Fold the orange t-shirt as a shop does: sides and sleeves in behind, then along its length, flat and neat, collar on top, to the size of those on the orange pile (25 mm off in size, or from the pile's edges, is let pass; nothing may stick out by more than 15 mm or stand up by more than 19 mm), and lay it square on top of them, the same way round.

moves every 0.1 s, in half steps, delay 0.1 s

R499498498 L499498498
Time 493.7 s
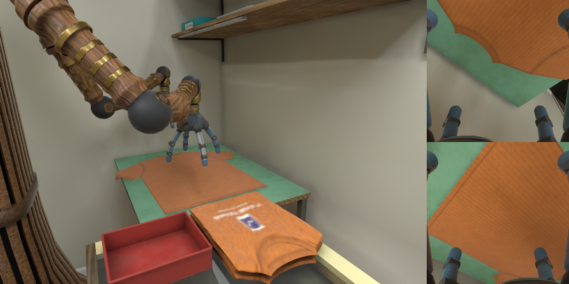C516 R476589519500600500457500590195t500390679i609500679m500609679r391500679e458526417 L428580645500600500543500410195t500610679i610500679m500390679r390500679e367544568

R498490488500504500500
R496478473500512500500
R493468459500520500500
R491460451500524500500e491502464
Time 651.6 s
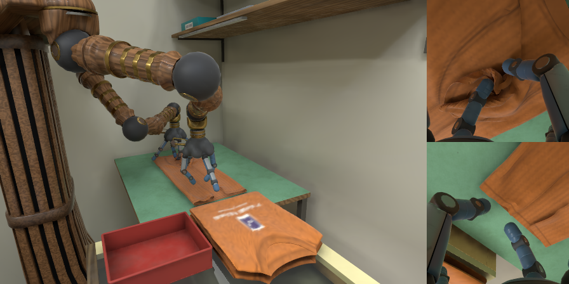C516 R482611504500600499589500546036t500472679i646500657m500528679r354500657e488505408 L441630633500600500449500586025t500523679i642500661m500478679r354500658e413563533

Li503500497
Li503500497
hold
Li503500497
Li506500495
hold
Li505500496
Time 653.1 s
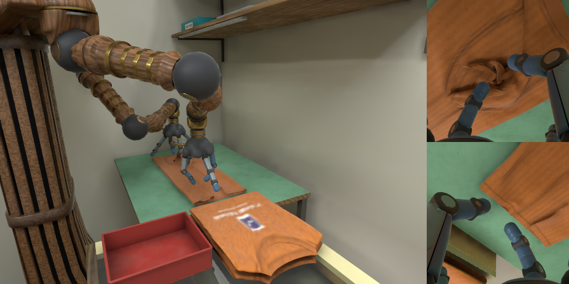C516 R482611504500600499589500546036t500472679i646500657m500528679r354500657e488505408 L440623631500600500443500582045t500532679i646500657m500468679r354500658e414560529

L491490479498482501500e508478478
L491492476498484501500e502482477
L489494478500486500500e498486476
L489496478500486500500
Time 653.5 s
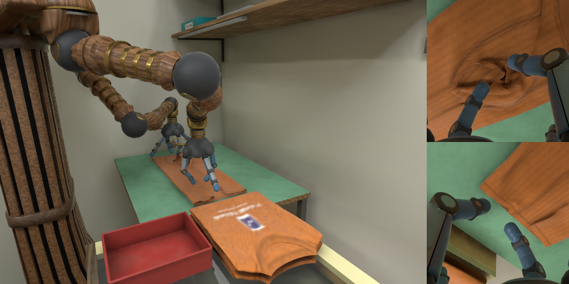C516 R482611504500600499589500546036t500472679i646500657m500528679r354500657e488505408 L438621626500600500433500574045t500532679i646500657m500468679r354500658e414556524

L492500484500490500500
L496500493
hold
hold
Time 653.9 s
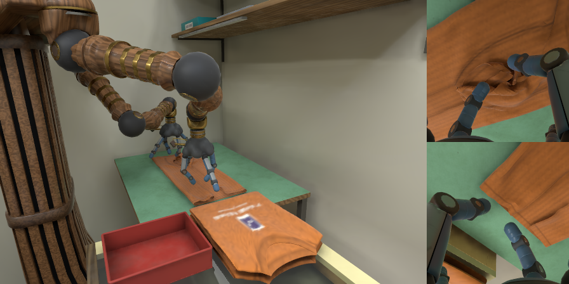C516 R482611504500600499589500546036t500472679i646500657m500528679r354500657e488505408 L437621623500600500429500570045t500532679i646500657m500468679r354500658e413555521

hold
L500504500500496500500
L502510499500492500500
L503514497500492500500
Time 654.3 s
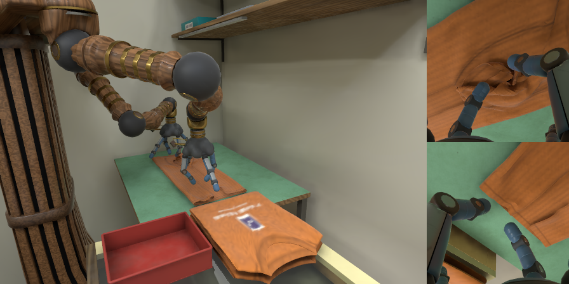C516 R482611504500600499589500546036t500472679i646500657m500528679r354500657e488505408 L438622623500600500427500569045t500532679i646500657m500468679r354500658e413555521

L504516499500490500500
L503520500500488500500
L502522499500488500500
L500522500500492500500
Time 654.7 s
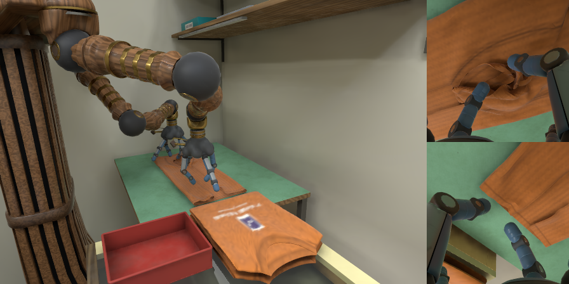C516 R482611504500600499589500546036t500472679i646500657m500528679r354500657e488505408 L439626622500600500422500563045t500532679i646500657m500468679r354500658e414554521

L500522500
L498520501500498500500
L497516500e503498500
L497510500
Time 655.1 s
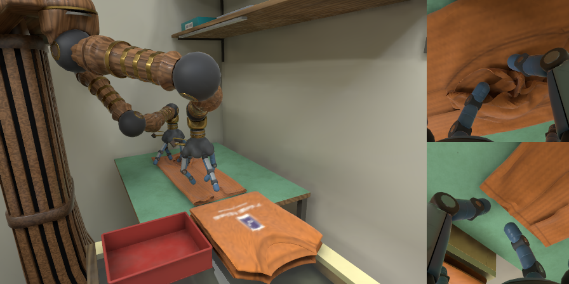C516 R482611504500600499589500546036t500472679i646500657m500528679r354500657e488505408 L439631622499600500420499560045t500532679i646500657m500468679r354500658e414555522

hold
hold
hold
Lt500494500m500505500
hold
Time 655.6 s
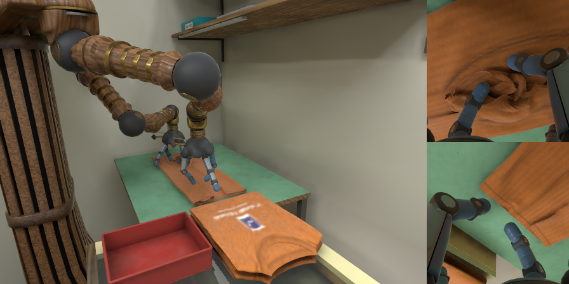C516 R482611504500600499589500546036t500472679i646500657m500528679r354500657e488505408 L439632622499600500420499560043t500531679i646500657m500469679r354500658e414555521

Lt500494500m500505500
Lt500494500m500506500
Lt500494500m500505500
Lt500494500m500506500
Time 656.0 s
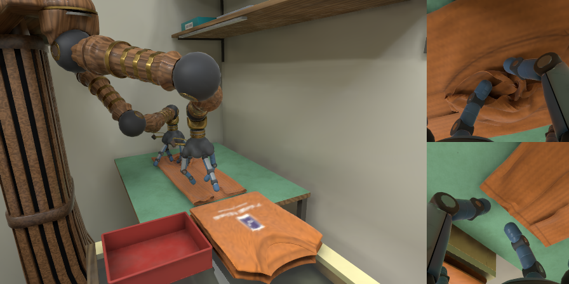C516 R482611504500600499589500546036t500472679i646500657m500528679r354500657e488505408 L439632622499600500420499560028t500523679i646500657m500475679r354500658e414555521

Lt500494500m500506500
Lt500494500m500506500
Lt500494499m500506499
Lt500494499m500507499
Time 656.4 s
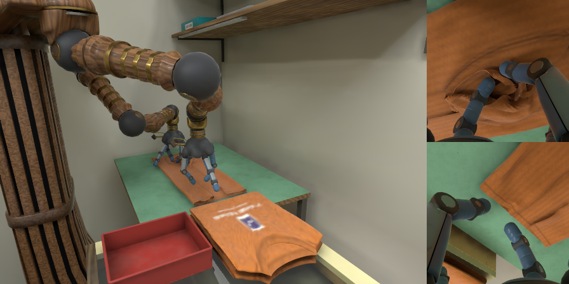C516 R482611504500600499589500546036t500472679i646500657m500528679r354500657e488505408 L439632622499600500420499560012t500514679i646500657m500483679r354500658e414555521

Lt500494500m500506500
Lm500505500
Lt500495500m500506500
Lt500494499m500506499
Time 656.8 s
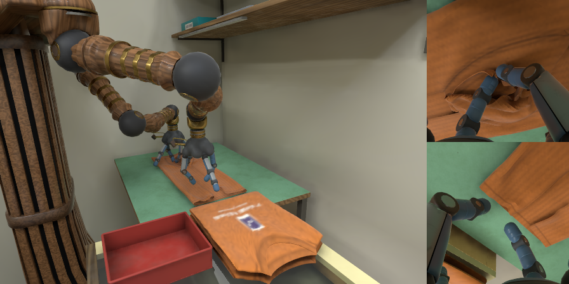C516 R482611504500600499589500546036t500472679i646500657m500528679r354500657e488505408 L439632622499600500420499560002t500509679i646500657m500488680r354500658e414555521

Lt500494500m500507500
Lt500493500m500509501
Lt500492497i499500501m500510495
Lt500485492i494500505m500520489r503500503
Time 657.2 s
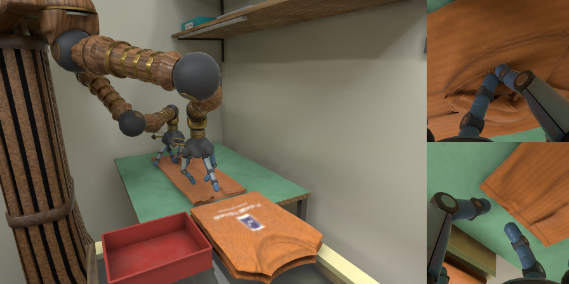C516 R482611504500600499589500546036t500472679i646500657m500528679r354500657e488505408 L439631622499600500420499560000t500509683i646500657m500489683r354500658e414555521

Lt500478487i493500506m500529482r507500506
Lt500478488i492500506m500531482r509500508
Li492500506r508500506
Li492500506r508500506
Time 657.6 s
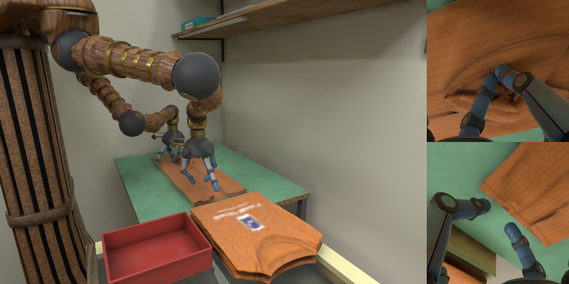C516 R482611504500600499589500546036t500472679i646500657m500528679r354500657e488505408 L439631622499600500420499560000t500508682i637500665m500490683r363500665e414555521

Li492500505r507500505
Li492500505
Lt500477487i492500505
Li492500505r499500499
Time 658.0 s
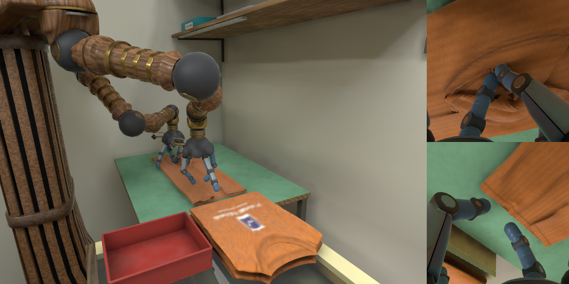C516 R482611504500600499589500546036t500472679i646500657m500528679r354500657e488505408 L439631622499600500420499560000t500508682i627500671m500490683r373500672e414555521

Li491500505
Li493500504m500531481
Li495500502
Li496500501
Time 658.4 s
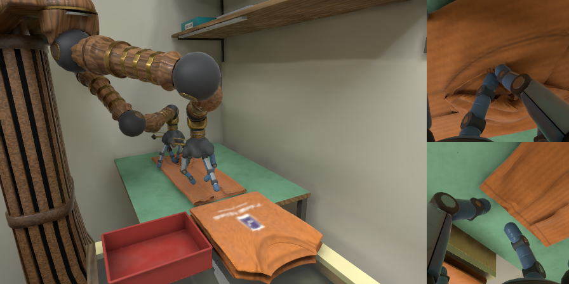C516 R482611504500600499589500546036t500472679i646500657m500528679r354500657e488505408 L439631622499600500420499560000t500508683i617500677m500490683r376500674e414555521

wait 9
L498500501
hold
hold
L497496500
L494490499499502498500
L492486499499506498500
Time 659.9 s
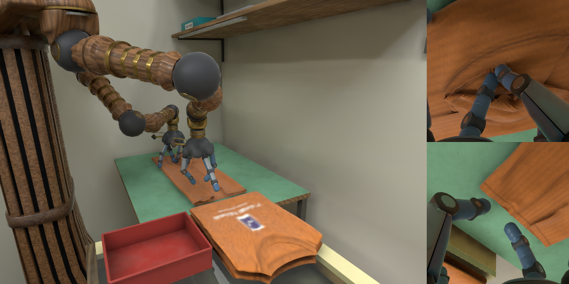C516 R482611504500600499589500546036t500472679i646500657m500528679r354500657e488505408 L439631622500600500420500560000t500508682i616500677m500490683r376500674e414555521

L489482499500506500500
L487480500500506500500
L489480499500506500500
L489482499500506500500
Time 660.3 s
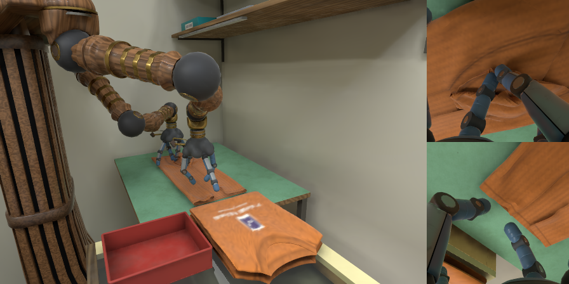C516 R482611504500600499589500546036t500472679i646500657m500528679r354500657e488505408 L437627622500600500423500564000t500507682i616500677m500489683r376500674e413555521

L490482500500506500500
L490484500500506500500
L492488499500504500500
L494494499
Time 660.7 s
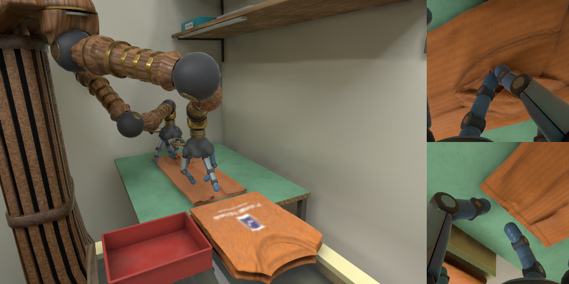C516 R482611504500600499589500546036t500472679i646500657m500528679r354500657e488505408 L435623621500600500426500567000t500507682i616500677m500489683r376500674e412556520

hold
hold
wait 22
L494494502500502500500
L493488504500506500500
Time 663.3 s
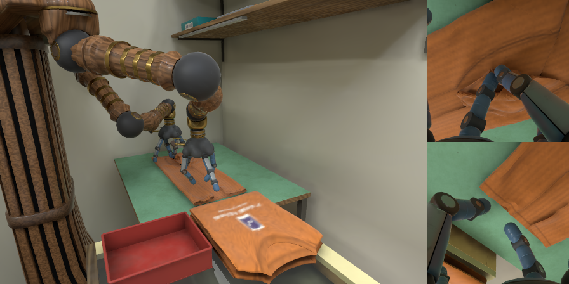C516 R482611504500600499589500546036t500472679i646500657m500528679r354500657e488505408 L435623621500600500427500568000t500507682i616500677m500489683r376500674e412556520

L493486504500506500500
L493484504500506500500
L490482503499508498500
L488482505499508498500e505498506
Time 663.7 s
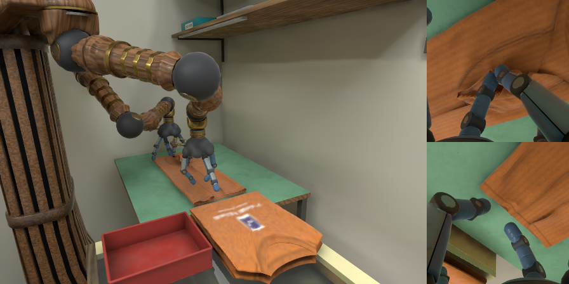C516 R482611504500600499589500546036t500472679i646500657m500528679r354500657e488505408 L434619622500600500430500572000t500507682i616500677m500489683r376500674e411556521

L489484506500508500500e505498506
L491484505500508500500
L491486505500506500500
L491488505500504500500
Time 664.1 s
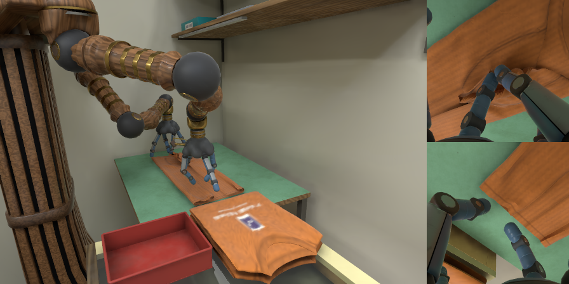C516 R482611504500600499589500546036t500472679i646500657m500528679r354500657e488505408 L432616623500600500434500576000t500507682i616500677m500489683r376500674e412557521

hold
hold
hold
hold
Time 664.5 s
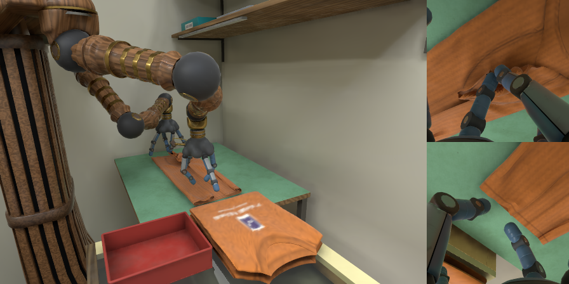C516 R482611504500600499589500546036t500472679i646500657m500528679r354500657e488505408 L432615623500600500435500576000t500507682i616500677m500489683r376500674e412557522

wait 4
L498502494500498500500
L498506488500496500500
L497508484500496500500
L497510484500496500500
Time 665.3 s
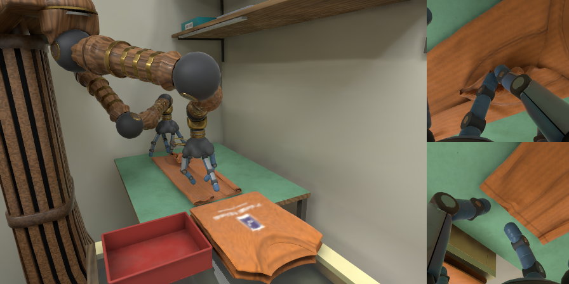C516 R482611504500600499589500546036t500472679i646500657m500528679r354500657e488505408 L432617621500600500434500575000t500507682i616500677m500489683r376500674e411556519

L497512484500494500500
L496514483500494500500
L498514481500494500500
L496514483500494500500
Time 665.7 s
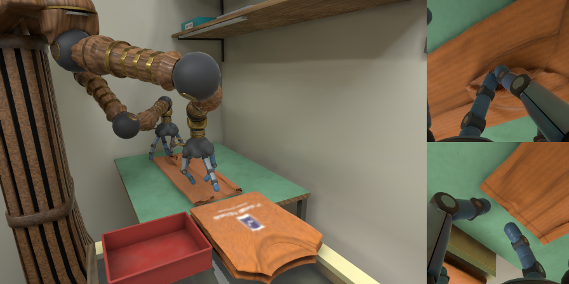C516 R482611504500600499589500546036t500472679i646500657m500528679r354500657e488505408 L432620617500600500430500572000t500507682i616500677m500489683r376500674e408555516

L494516484500494500500
L493516482500494500500
L493516485500492500500
L493516485500492500500e499490486
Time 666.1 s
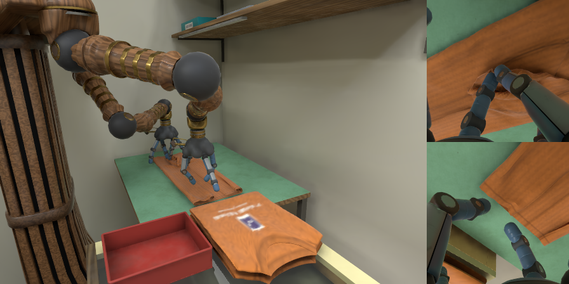C516 R482611504500600499589500546036t500472679i646500657m500528679r354500657e488505408 L431623613500600501427499568000t500507682i616500677m500489683r376500674e406554512

L493516485499494498500e498490488
L495514488499496498500e497494490
L494514489500496500500
L494512492500496500500
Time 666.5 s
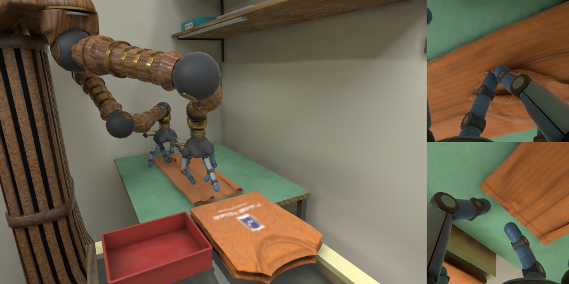C516 R482611504500600499589500546036t500472679i646500657m500528679r354500657e488505408 L430627610500600500424500565000t500507682i616500677m500489684r376500674e405553509

L495506497
hold
hold
hold
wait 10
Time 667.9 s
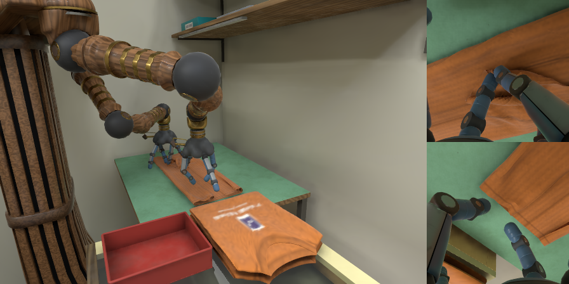C516 R482611504500600499589500546036t500472679i646500657m500528679r354500657e488505408 L430628610500600500423500564000t500505681i616500677m500488684r376500674e405553509

hold
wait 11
L498504501
L500510503
L498514504
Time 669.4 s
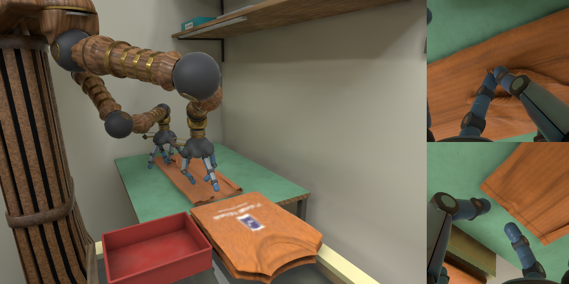C516 R482611504500600499589500546036t500472679i646500657m500528679r354500657e488505408 L430629610500600500423500564000t500505681i616500677m500488684r376500674e404553509

L498512504
L498506501
hold
hold
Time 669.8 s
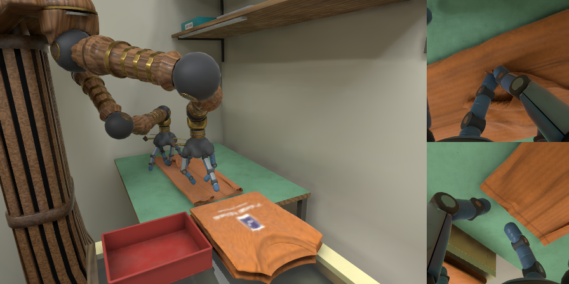C516 R482611504500600499589500546036t500472679i646500657m500528679r354500657e488505408 L430631610500600500423500564000t500505681i616500677m500488684r376500674e404554510

L498500501
Lt500481489
Lt500489492i508500497m500523485
Lt500506498i516500491m500502494r487500491
Lt500512497i522500487m500488498r479500484
Lt500518500m500489495
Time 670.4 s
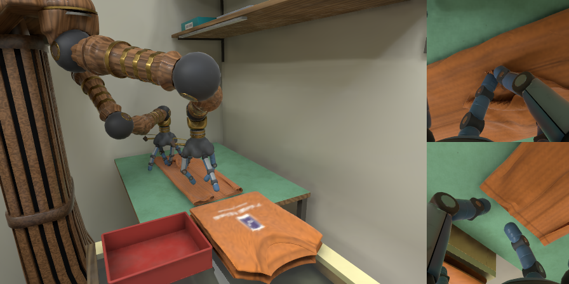C516 R482611504500600499589500546036t500472679i646500657m500528679r354500657e488505408 L430631610500600500423500564000t500507679i626500671m500487681r372500672e404554510

Lt500515500i513500491
Lt500507500i509500492m500496499
Lt500501500r493500494
Lt500499500i504500497
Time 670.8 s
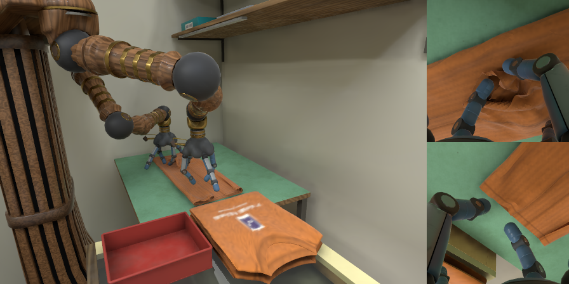C516 R482611504500600499589500546036t500472679i646500657m500528679r354500657e488505408 L430631610500600500423500564027t500523679i643500660m500477678r360500663e404554510

Lr495500496
Lr496500496
Lr498500498
hold
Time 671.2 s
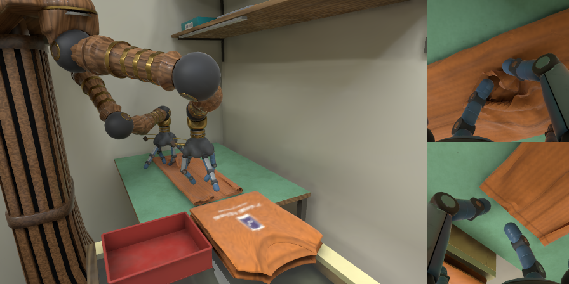C516 R482611504500600499589500546036t500472679i646500657m500528679r354500657e488505408 L430631610500600500423500564026t500523679i646500657m500477679r355500658e404554510

hold
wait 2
L496484498500496500500t500506500m500494500
L493470495500494500500t500511500m500489500
L493466495500492500500t500516500m500484500
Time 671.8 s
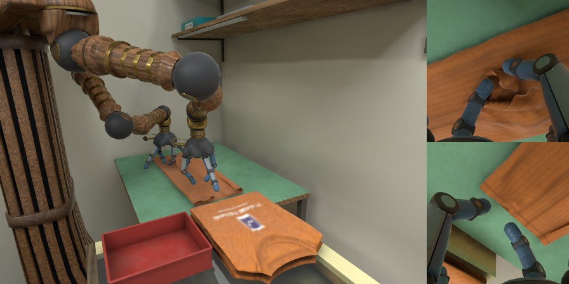C516 R482611505500600499589500546036t500472679i646500657m500528679r354500657e488505408 L430629610500600500422500563032t500526679i646500657m500475679r354500658e405553509

L494470499500488500500t500516500m500483500
L495474504500484500500t500511500
L496476508500482500500
L499480511498480501500e529476507
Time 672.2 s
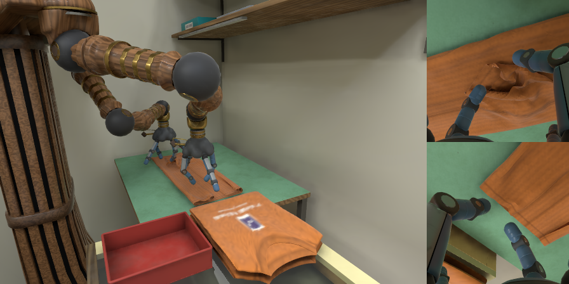C516 R482611504500600499589500546036t500472679i646500657m500528679r354500657e489505408 L429622610500600501416500555067t500544679i646500657m500457679r354500658e408549508

L497482515498478501500
L497484521500478500500m500499500
L498486525500478500500
L500490528500480500500
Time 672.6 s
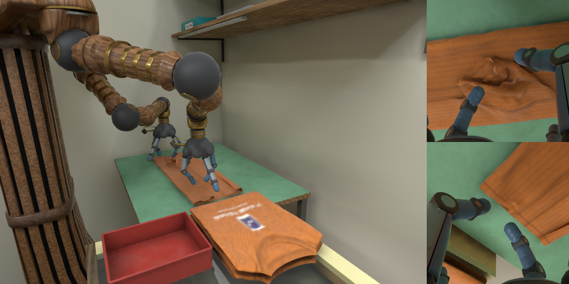C516 R482611504500600499589500546036t500472679i646500657m500528679r354500657e489505408 L429619613500600500408500540069t500544679i646500657m500456679r354500658e414545512

L500494528500482500500
L500496528500484500500
L500496526502486499500
L500498516502492499500
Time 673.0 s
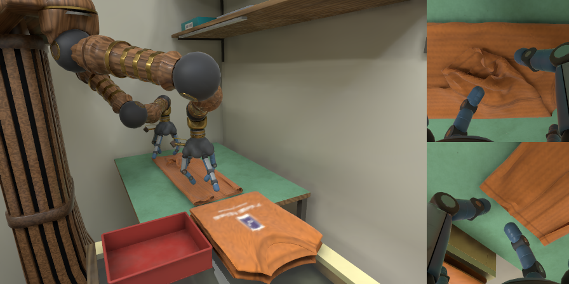C516 R482611505500600499589500546036t500472679i646500657m500528679r354500657e488505408 L430617619500600500404500527070t500544679i646500657m500455679r354500658e419544517

hold
L497498503
hold
hold
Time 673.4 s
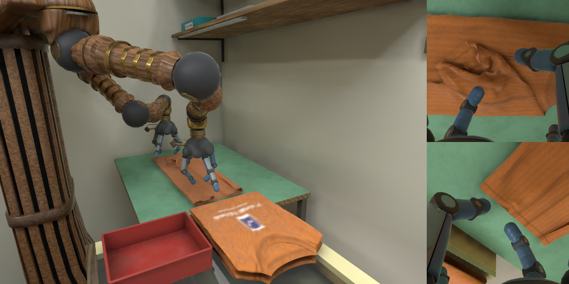C516 R482611504500600500589500546036t500472679i646500657m500528679r354500657e488505408 L430617621500600500403500525070t500544679i646500657m500455679r354500658e420544517

hold
L497500500
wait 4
L504498502500504500500t500506500m500494500
L510498502500510500500t500512500m500489500
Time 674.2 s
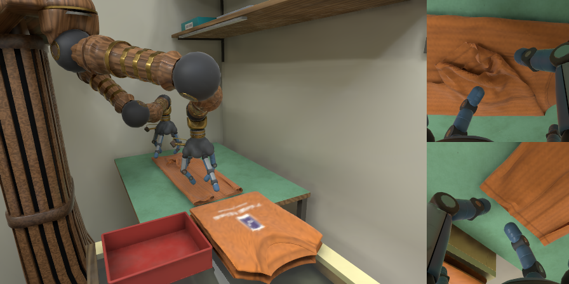C516 R482611504500600499589500546036t500472679i646500657m500528679r354500657e488505408 L430617621500600500403500526070t500545679i646500657m500455679r354500658e419544517

L510498502500512500500t500516500m500484500
L510498502500512500500t500517500m500483500
L513498503499512498500t500517500m500482500e505500506
L514498504499514498500t500517500m500482500e506500508
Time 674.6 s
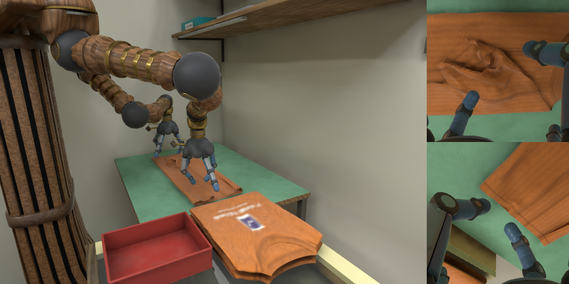C516 R482611504500600499589500546036t500472679i646500657m500528679r354500657e488505408 L433617621500600500406499534107t500564679i646500657m500437679r354500658e419545518

L514498504500516500500t500517500m500481500
L514498504500516500500t500517500m500482500
L515498503500516500500t500517500m500482500
L515498503500516500500t500517500m500482500
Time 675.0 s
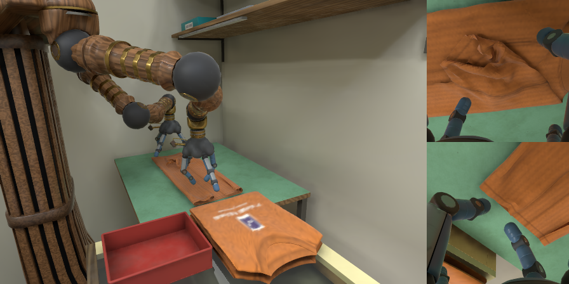C516 R482611504500600499589500546036t500472679i646500657m500528679r354500657e488505408 L437617622500600500411500545152t500586679i646500657m500414679r354500658e419547520

L515498503500516500500m500486500
L515498503499518498500t500508499
L515498503500518497500
L515500503502518499500
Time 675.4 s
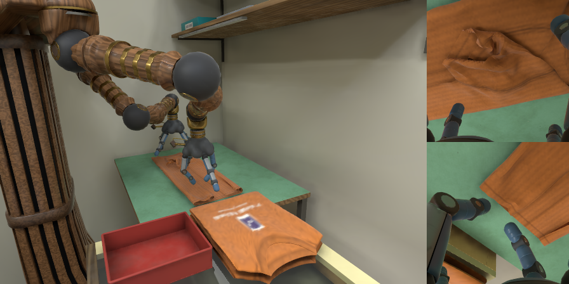C516 R482611504500600499589500546036t500472679i646500657m500528679r354500657e488505408 L441616622500600500418500557184t500602679i646500657m500398679r354500658e418549521

L517500504500518500500
L517498504499518498500
L515498503499518498500e504502507
L515500503500518500500e502502506
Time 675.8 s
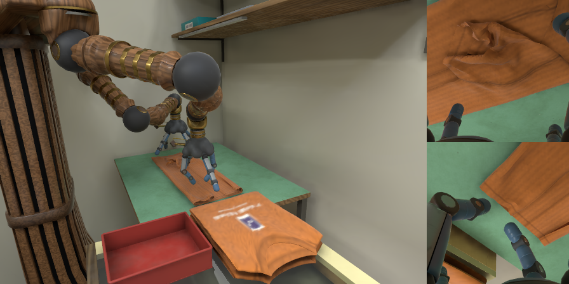C516 R482611504500600499589500546036t500472679i646500657m500528679r354500657e488505408 L445616623500600500426500567186t500603679i646500657m500398679r354500658e418551523

L515500503500518500500
L513500503500518500500
L513502503500518497500
L514504504500518497500
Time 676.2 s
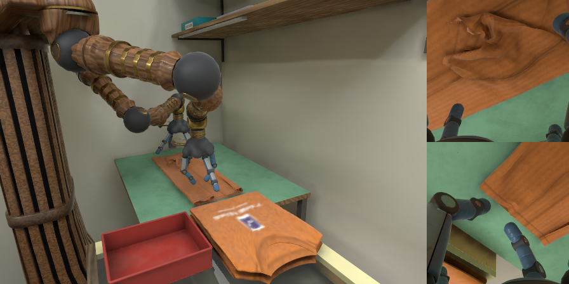C516 R482611504500600499589500546036t500472679i646500657m500528679r354500657e488505408 L448617623499600500437500577186t500603679i646500657m500398679r354500658e418553524

L514508504500518500500
L511510504500516500500
L511512501500516500500
L511514501499516498500
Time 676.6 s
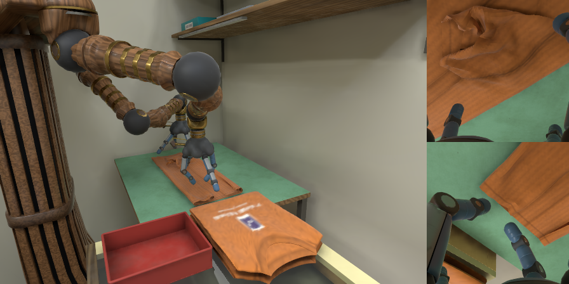C516 R482611505500600499589500546036t500472679i646500657m500528679r354500657e488505408 L452619624499600500449500586186t500603679i646500657m500398679r354500658e417555526

L510516502499516498500e501506507
L508516504502514499500
L508514504502512499500
L507514502500512500500
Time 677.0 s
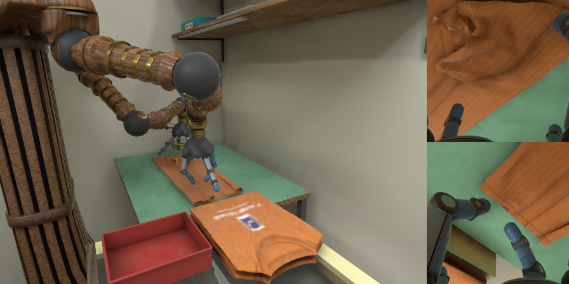C516 R482611504500600499589500546036t500472679i646500657m500528679r354500657e488505408 L455622624500600500457499590186t500603679i646500657m500398679r354500658e416557528

L506514501499512498500
L506512501499510498500
L501506502500506500500
hold
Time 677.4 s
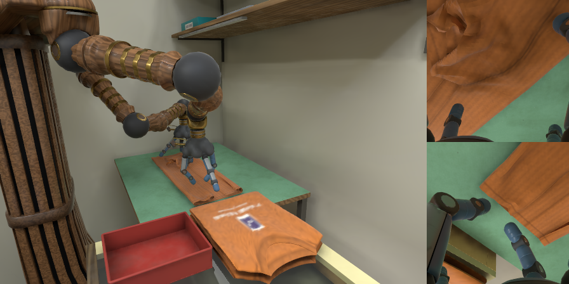C516 R482611504500600499589500546036t500472679i646500657m500528679r354500657e488505408 L456625624500600500465500594186t500603679i646500657m500398679r354500658e415559529

hold
hold
L498504501
L498510501
L498516501
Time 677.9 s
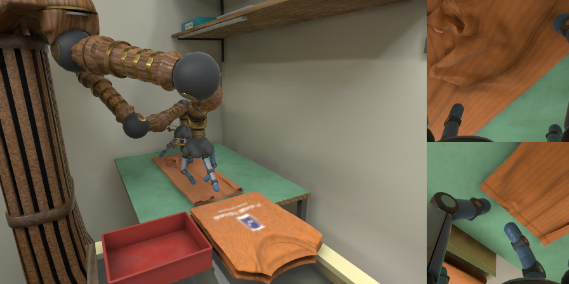C516 R482611504500600499589500546036t500472679i646500657m500528679r354500657e488505408 L456626624500600500465500594186t500603679i646500657m500398679r354500658e415559529

L497518500
L497518500
L497516500
L498514501e501500502
